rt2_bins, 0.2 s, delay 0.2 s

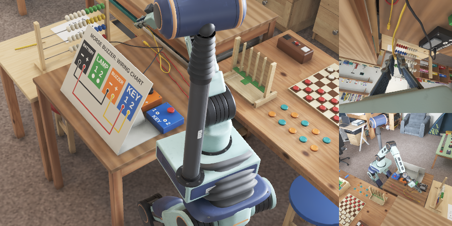R 725 -70 871, 73 18 -66, -52 76 -38, 10. Base. Camera -929 705 2110, 63 -36 -69, -46 -89 4

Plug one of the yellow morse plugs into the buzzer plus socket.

0 102 138 131 89 125 183 255 128 128 128
